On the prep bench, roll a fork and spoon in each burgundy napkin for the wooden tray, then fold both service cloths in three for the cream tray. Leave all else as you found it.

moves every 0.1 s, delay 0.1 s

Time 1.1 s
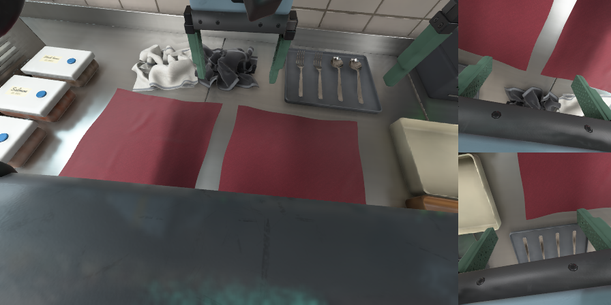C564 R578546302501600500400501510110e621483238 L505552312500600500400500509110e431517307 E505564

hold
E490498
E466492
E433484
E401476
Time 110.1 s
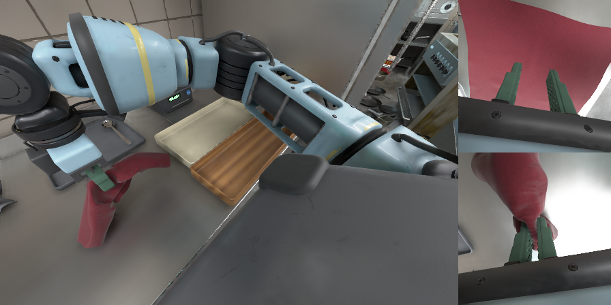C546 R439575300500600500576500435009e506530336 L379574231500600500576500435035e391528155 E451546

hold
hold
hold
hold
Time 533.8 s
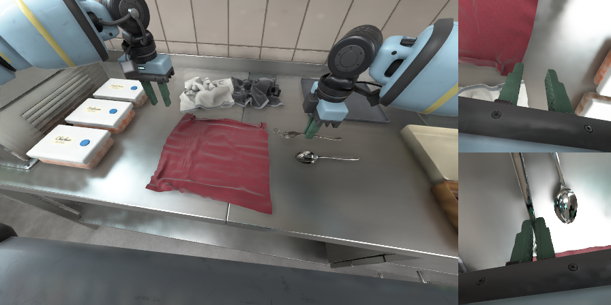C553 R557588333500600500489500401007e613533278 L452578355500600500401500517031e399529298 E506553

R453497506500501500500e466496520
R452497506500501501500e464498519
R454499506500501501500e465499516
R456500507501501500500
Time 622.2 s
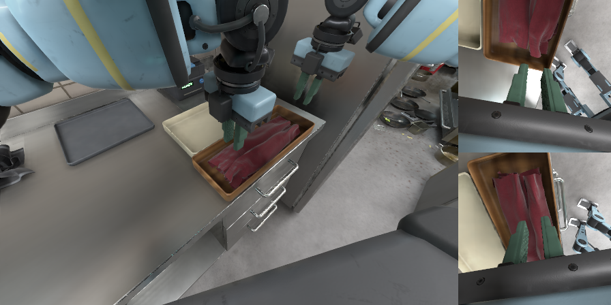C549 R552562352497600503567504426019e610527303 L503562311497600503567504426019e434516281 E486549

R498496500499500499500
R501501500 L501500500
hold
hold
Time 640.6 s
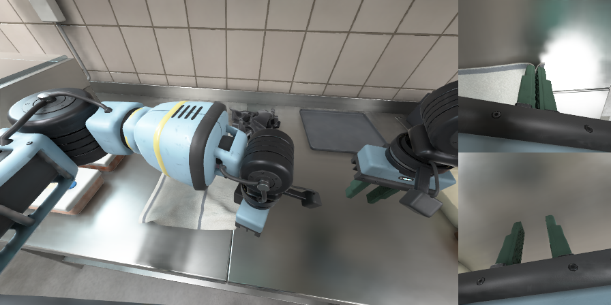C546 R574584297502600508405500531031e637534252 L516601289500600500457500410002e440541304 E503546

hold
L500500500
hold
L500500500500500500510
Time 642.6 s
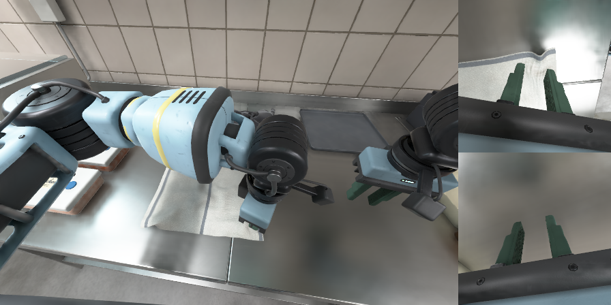C546 R574584296502600508405500531031e638534251 L517594289499600501452500412028e442537303 E503546

L495490503500505501500
L494491503501506501500
L493493503501507501500
L492496503501509501500
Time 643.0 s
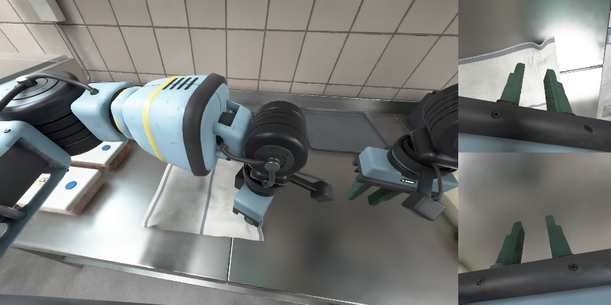C546 R574584296502600508405500531031e638534251 L515589290497600502445500417028e440535303 E503546

L490498504500513500500
L489499505500515500500
L488499506501516500500e488496499
L487499506501517501500e487496499
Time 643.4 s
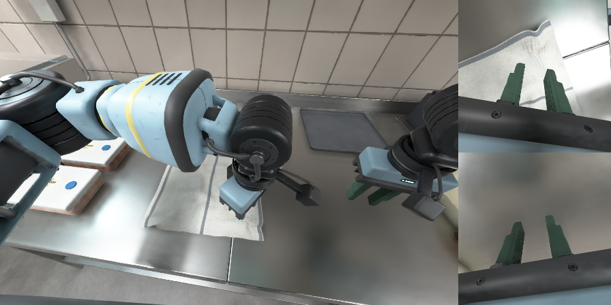C546 R574584296502600508405500531031e638534251 L510588292498600503429500429028e436535303 E503546

L484499506501518501500
L482499507501518500500
L480499507501518500500
L479500508501517500500
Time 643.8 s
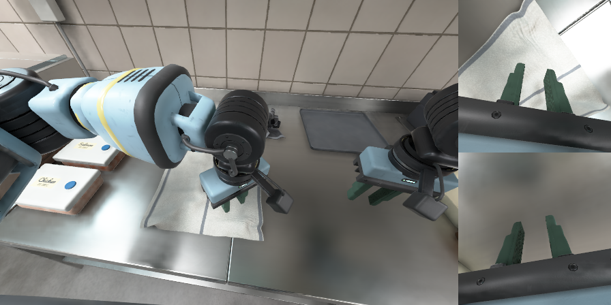C546 R574583296502600508405500531031e638534251 L503588295498600505412501452028e428534303 E503546

L478500508501517501500
L477499508501517501500
L476499509501517500500
L474500509500517500500
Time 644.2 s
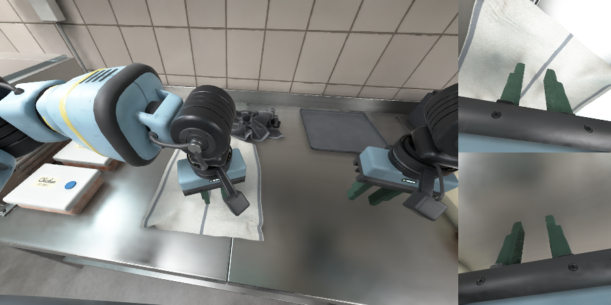C546 R574583296502600508405500531031e638534251 L494587298499600507404501473028e417535301 E503546

L474500509500516501500
L474500509501516501500
L474500509501515501500
L474500509501514501500
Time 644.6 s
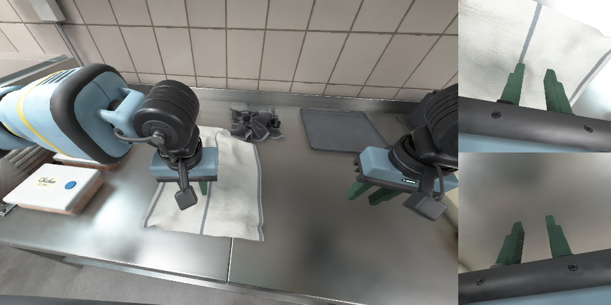C546 R574583296502600508405500531031e638534251 L483587302501600507400501499028e405537297 E503546

L474500509501514500500
L475500508500513500500
L477500508500511501500
L479500507501511501500e482499488
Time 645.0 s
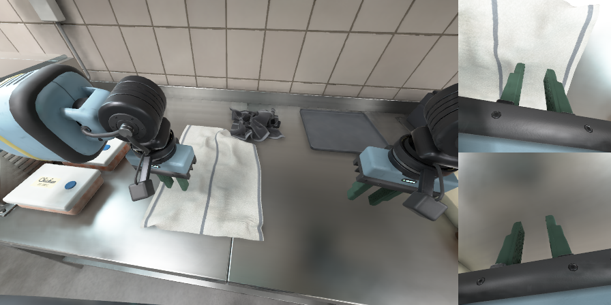C546 R574583296502600508405500531031e638534251 L470587306503600508403501522028e394538291 E503546

Re499496500 L480500507501510500500e484500488
L482500506500508500500e486501489
L489500503
hold
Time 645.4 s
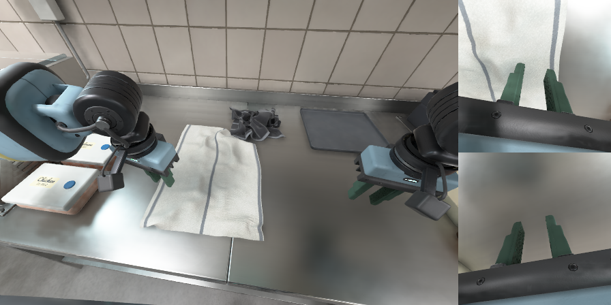C546 R574583296502600508405500531031e638533251 L462587309504600508406501535028e386538285 E503546

L501500500
hold
hold
hold
B496500499
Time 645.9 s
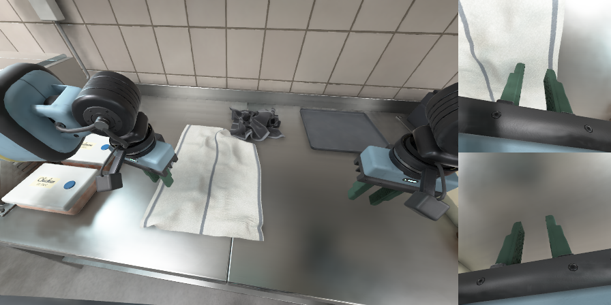C546 R574583296502600508405500531031e638533251 L462587309503600508406500535028e385538285 E503546

L500500500500501500500 B484500496
B469500493
B456500491
R500498496 B448500489
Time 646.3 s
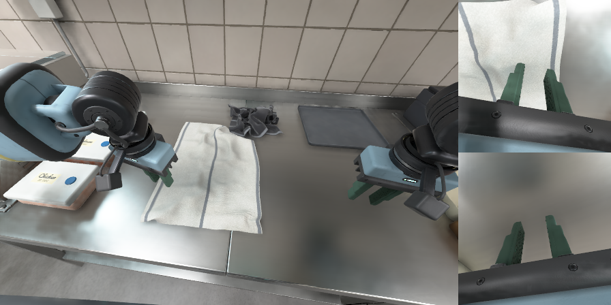C546 R574583295502600508405500531031e638532249 L462587308503600507407501536028e385538283 E503546

B447501488
B453501489
B465500492
B480500496
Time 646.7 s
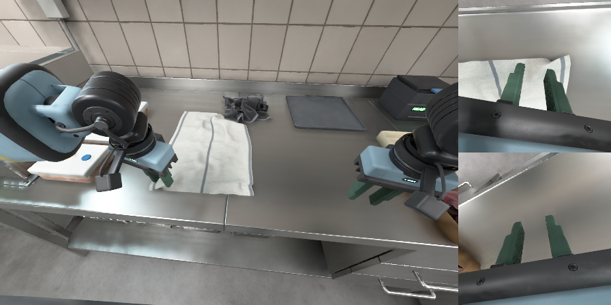C546 R574583296502600508405500531031e638533248 L462587309503600508407500536028e385538283 E503546

hold
hold
hold
hold
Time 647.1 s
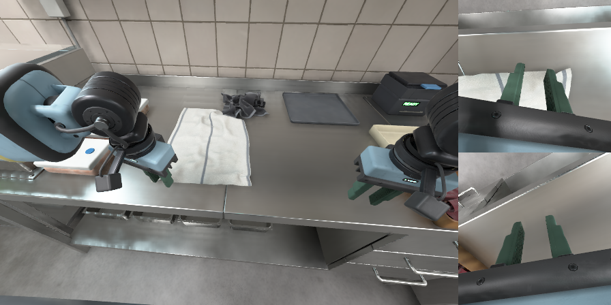C546 R574583296502600509405500531031e638533251 L462587309503600508407500536028e385538285 E503546

hold
hold
hold
R488502504500499500500 L498501503500498500500
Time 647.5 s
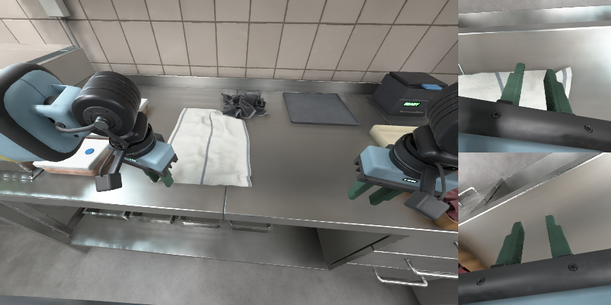C546 R574583296502600508405500531031e638533251 L462587309503600508407500536028e385538285 E503546

R475503508500497500500 L496502504500496500500
R466505512500496500500 L494503506500495500500
R461506514500495500500 L494503508500495500500
R456506515500494500500e469494538 L494503509500494500500
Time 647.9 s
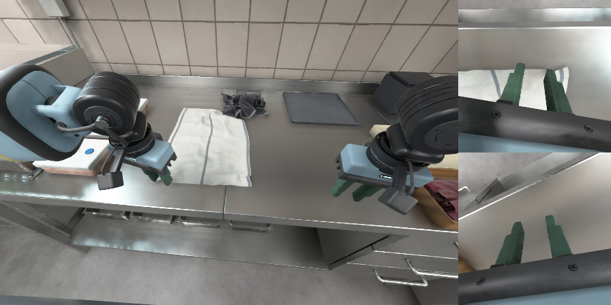C546 R565584299502600508404500527031e632532260 L460587310503600508405500531028e385539284 E503546

R453506515500494500500e464493538 L493504509500493500500
R451506516500494500500 L493504509500493500500
R450507517500494501500 L493504509500493500500
R451508517500494501500 L493504509500493500500
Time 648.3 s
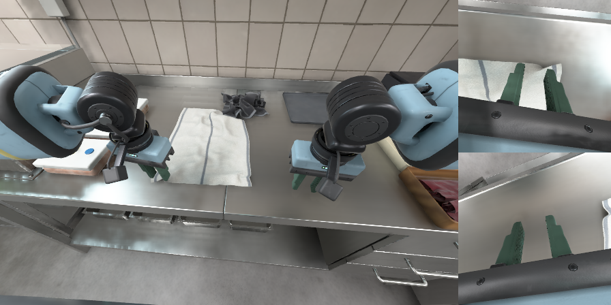C546 R544587306502600508402501518031e616530277 L458589315502600508402500522028e384540284 E503546

R453506516501494500500 L493503509500493500500
R456506514500495500500e459501521 L494503508500493500500
R459505514500495501500e463500516 L494503507501494500500
R465504512501496501500e468501512 L495503507501495500500
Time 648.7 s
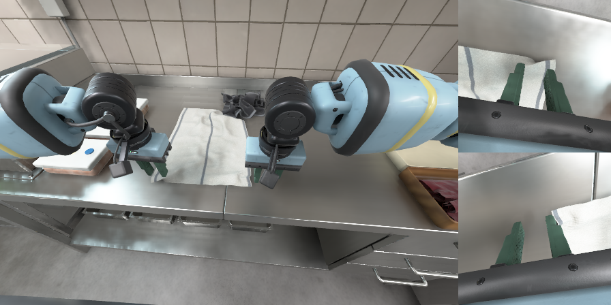C546 R525590313502600508401501511031e596531289 L455591318501600508401500512028e383540283 E503546

R472504509501497500500 L496502505500496500500
R484503505500498500500 L498501503
R495501502 L500500501500499500500
L501500500
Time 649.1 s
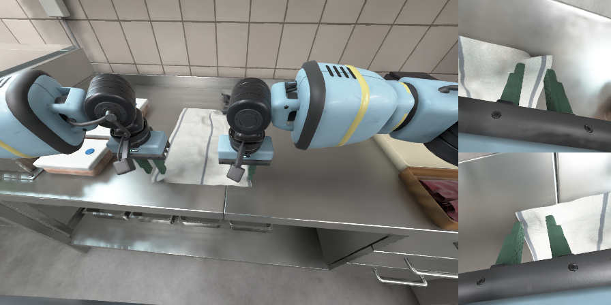C546 R511592318501600508400501505031e585532294 L453592321501600509400500505028e383541283 E503546

hold
hold
hold
R500504501 L500504500
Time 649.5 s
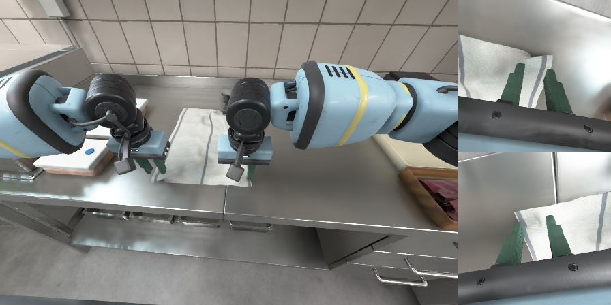C546 R511592318501600508400500505031e585532294 L453592321501600509400500505028e383541283 E503546

R501508501 L501508499
R501512501500499500500 L501512499500499500500
R501513501 L501513500
R501514501 L500514499
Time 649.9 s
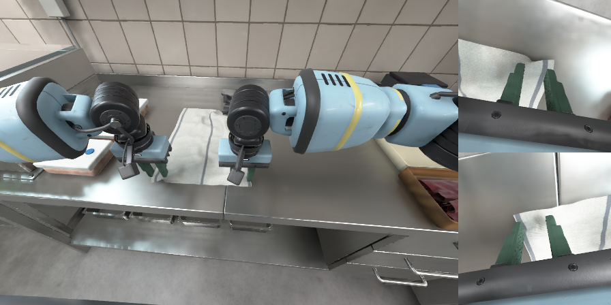C546 R511596318501600508400500504031e585534294 L453596320500600509400500504028e383543283 E503546

R501514502500499500500 L500514499
R500512502 L501512500500499500500
R500509501 L501509500
R501505500500500500497 L500505499
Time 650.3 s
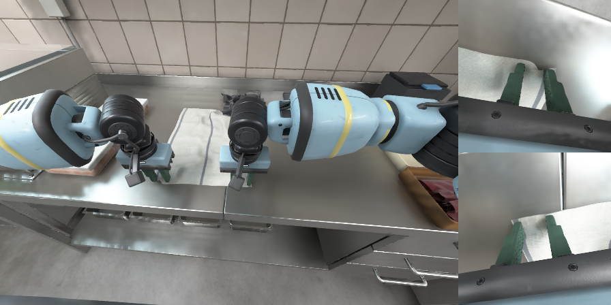C546 R511602319500600508400500503031e585537294 L454601320500600508400500503028e383545283 E503546

R501502500500500500496
R500502500
R500502500500500500503
hold
hold
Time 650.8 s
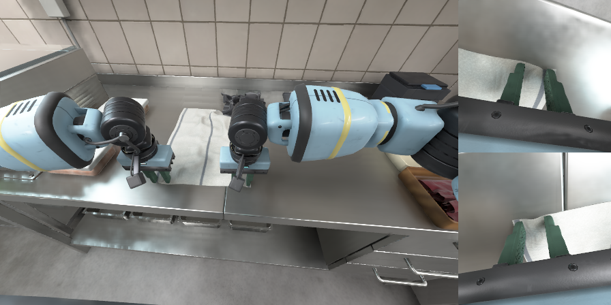C546 R512602319501600509400500503028e585538294 L454602320500600509400500503028e383546283 E503546

hold
L500502500
L500503500
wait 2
R499502500500500500496 L501503500500500500497
R498502500500500500490 L502503500500500500493
R498502500 L502503500
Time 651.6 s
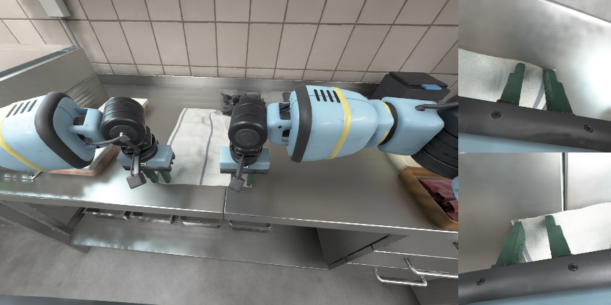C546 R511602319500600509400500503030e585538294 L454602320500600509400500503028e383546283 E503546

R498502500500500500497 L502503500499500500496
R498502500 L502503500
R498502500500500500495 L503503500500500500495
R497502500 L503503500
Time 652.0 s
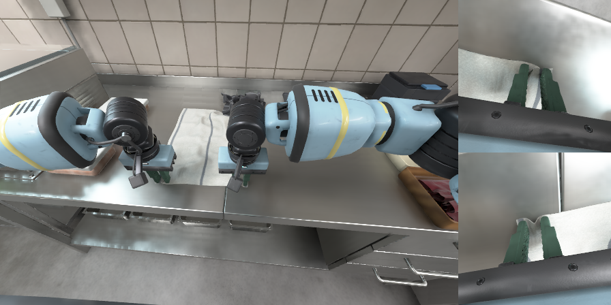C546 R511602319500600509400500503018e584538295 L455602320500600509400500503018e384546284 E503546

R497502500499500500497 L502503500499500500496
L502503500
R498502500500500500497 L502503500500500500497
R497502500 L503503500
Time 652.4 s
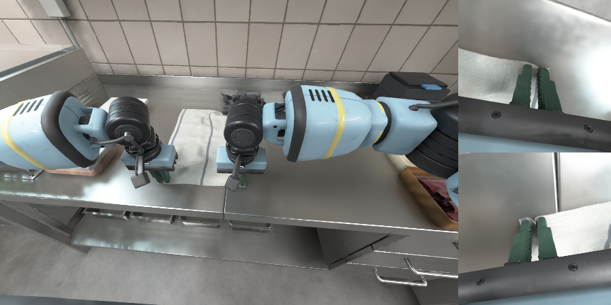C546 R510602319500600508400500503010e583538295 L456602320500600509400500503010e385546285 E503546

R497502500500500500495 L503504500500500499495
R498502500 L502503500
R498502500 L502503500
hold
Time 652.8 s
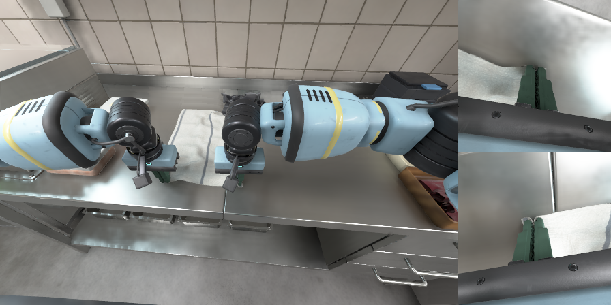C546 R509602319501600509400500503003e582538295 L456602320500600509400500503003e385546285 E503546

hold
hold
R500500500 L500501500
R500493501e502492499 L501494500
R501484501 L501485500e501490501
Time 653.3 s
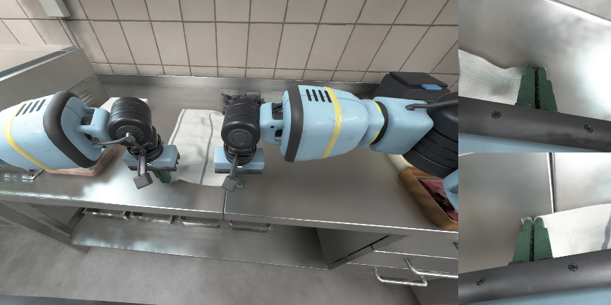C546 R508602319500600509400500503003e582538295 L457602320500600509400500503003e385546285 E503546

R503476500 L502476501
R504472500 L502472501
R505470501 L503469501499501500500
R506467501 L504467501
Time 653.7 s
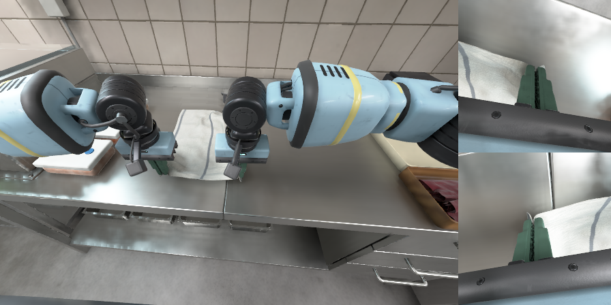C546 R510591319500600509400500503003e583532294 L458591320501600509400500503003e386541285 E503546

R506464501 L505464502
R507461501e504478494 L506461501
R510458500500501500500 L509458501500501500500
R512455500 L511455502e515476505
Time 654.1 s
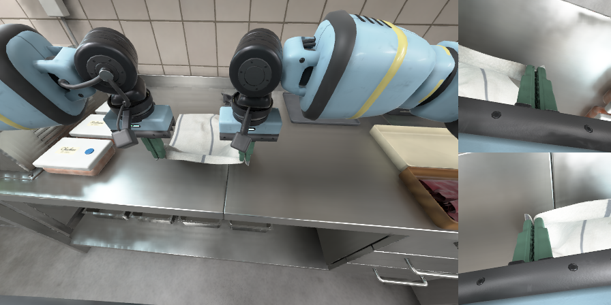C546 R513574320500600509400500504003e585524292 L460574321501600509400500504003e389534287 E503546

R514454500 L514453502e518470505
R516452500500501499500 L516451501500501500500e520463502
R517452500 L516452501e520460498
R516450500 L516450501500501500500e521460496
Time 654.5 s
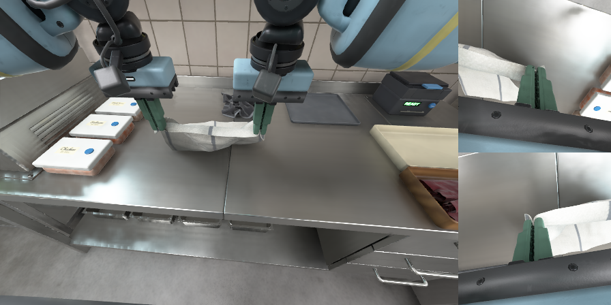C546 R518555319500600509400500505003e589515288 L466555322501600508400500505003e396521289 E503546

R514453500 L514453501500501500500e522468497
R512455500500501500500 L513455501
R510458500 L511458501
R509460500 L509459500501501500500
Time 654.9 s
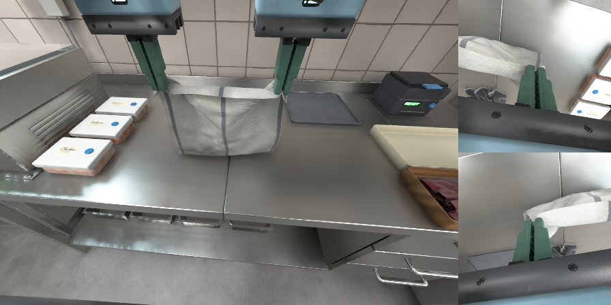C546 R525531319500600508400499506003e589505283 L473531322501600508400500506003e406506287 E503546

R508463500501500499500e493481491 L508462500
R507464499e493481490 L507465500
R507467499e492483491 L506468500
R506470500e491481489 L506470500
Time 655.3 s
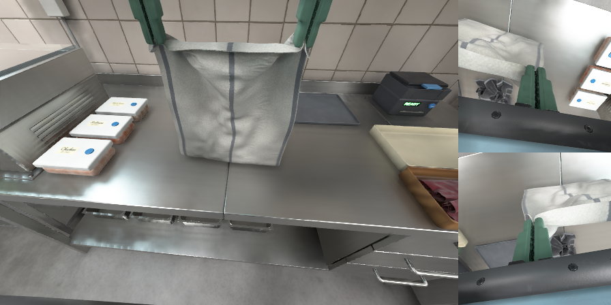C546 R528517319500600509400500506003e587498279 L476517322501600509400500506003e414498286 E503546

R505473500501501500500e492479486 L505472500
R504475499e492479485 L504475499501500500500
R503479499501500499500e491482486 L504479499
R502483500e492485488 L503483499
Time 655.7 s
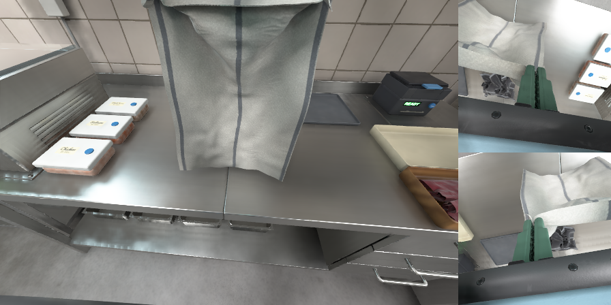C546 R531503319500600510400500507003e583489274 L478503322501600510400500506003e422490282 E503546

R501490501e495491493 L501491500
L500497501
hold
hold
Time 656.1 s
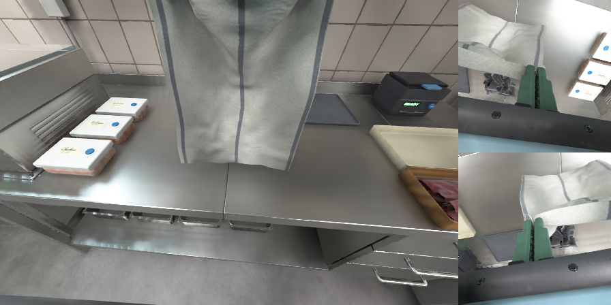C546 R531499319501599510400500507003e581485270 L479499322501599510400500506003e425486279 E503546

hold
hold
hold
hold
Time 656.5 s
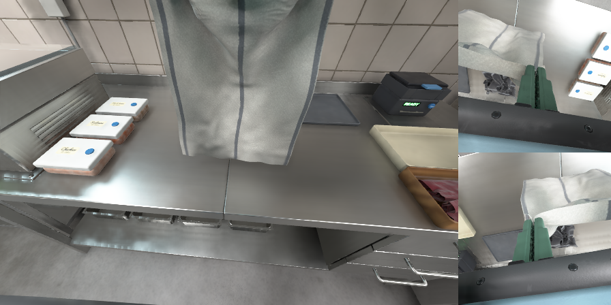C546 R531499319501599510400500506003e580485271 L479499322501599510400500506003e425486279 E503546

hold
hold
hold
hold
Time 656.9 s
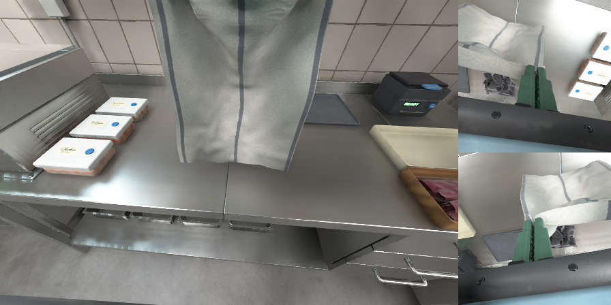C546 R531499319501599510400500506003e580485271 L479499322501599510400500506003e425486279 E503546

hold
hold
hold
hold
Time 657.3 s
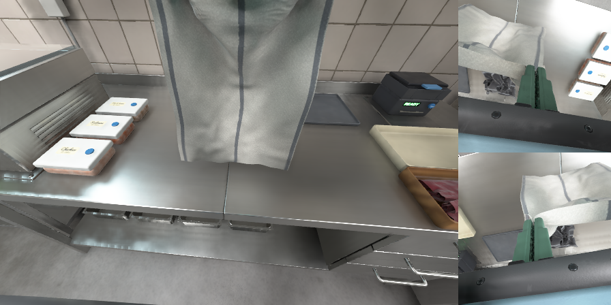C546 R531499319501599510400500506003e581485270 L479499322501599510400500506003e425486279 E503546

hold
hold
hold
hold
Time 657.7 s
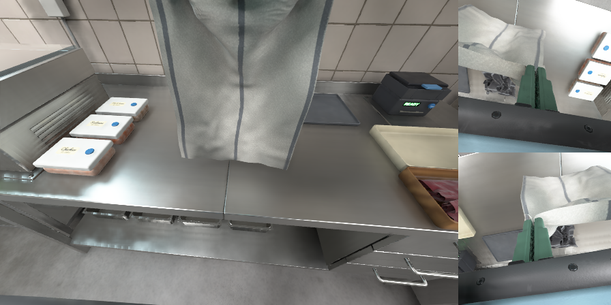C546 R531499319501599510400500507003e581485270 L479499322501599510400500506003e425486279 E503546

hold
hold
hold
hold
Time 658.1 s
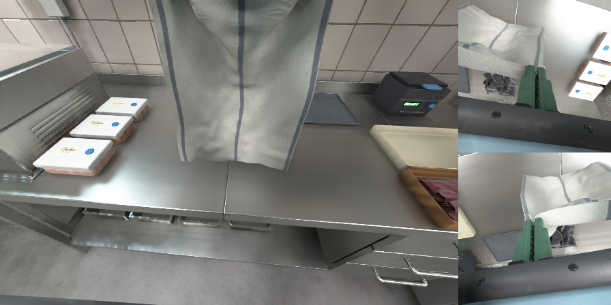C546 R531499319501599510400500507003e581485270 L479499322501599510400500506003e425486279 E503546

hold
hold
hold
hold
hold
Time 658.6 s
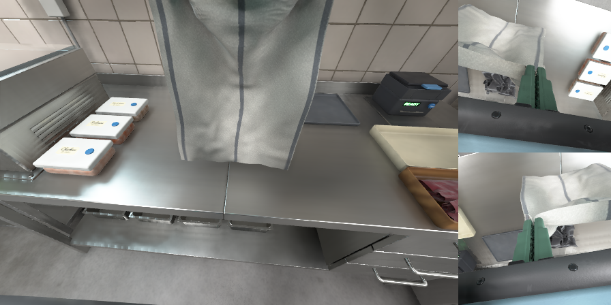C546 R531499319501599510400500507003e581485270 L479499322501599510400500506003e425486279 E503546

hold
hold
hold
hold
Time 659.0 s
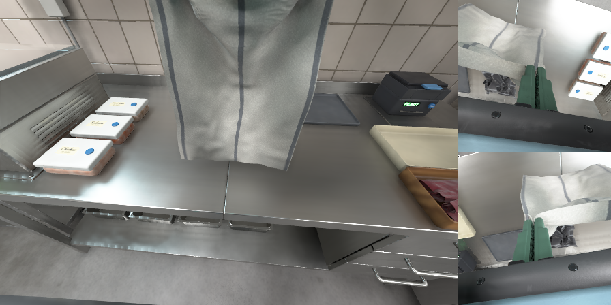C546 R531499319501599510400500507003e581485270 L479499322501599510400500506003e425486279 E503546

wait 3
R500502493499500500500 L500502493499501500500
R499503486498500500500 L499503487e492497495
R499503484498500501500 L499503485498500500500
R500504486498500500500 L498504486
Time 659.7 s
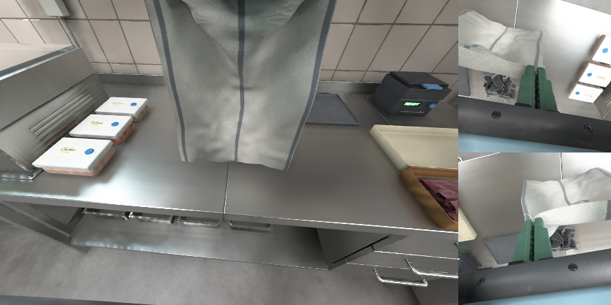C546 R531500315501600509400500506003e582485270 L479500318501600509400500507003e423486278 E503546

R500506496498500500500 L499506495498500501500
R500507506499500500500 L500507505499500500500
R501511517501500500500 L502511517501500500500
R501515525504500500500 L502514525504500500500
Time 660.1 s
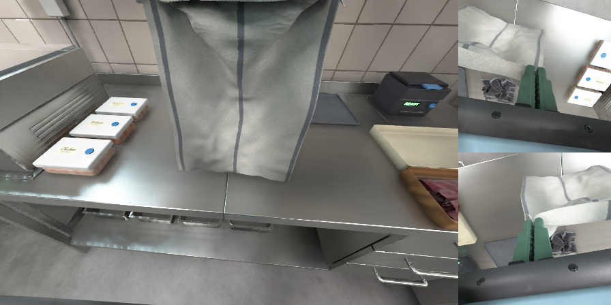C546 R531503315501600507400500506003e584486270 L479503318501600507400500506003e421486278 E503546

R502518531506500500500e500507507 L502518531506500499500
R502521534507500500500e501508507 L502522534507500499500
R502526534507500500500e503511509 L502527534507500500500
R502531533507500500500 L503531534507500500500
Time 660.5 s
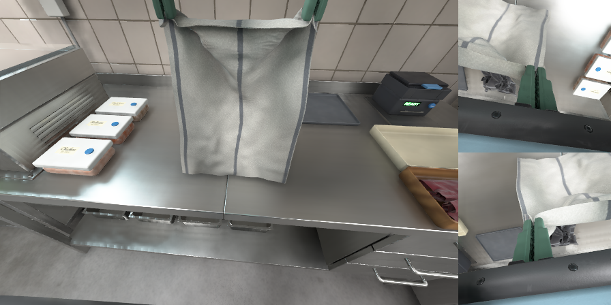C546 R532510326501599514400500506003e584490274 L479510330501599515400500506003e422491283 E503546

R502533532507500500500 L502533532506500499500
R502533530506500500500 L502533530505500499500e497513509
R501532528505500500500 L501532528505500500500
R501530526504500500500 L502531526505500500500
